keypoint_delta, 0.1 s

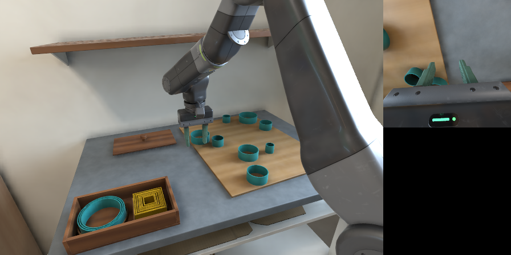R -3 367 669, -1 100 3, -97 0 -25, 51. Base. Camera 437, -2 42 91, 100 5 0

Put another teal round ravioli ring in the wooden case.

R536500541500499501500500502
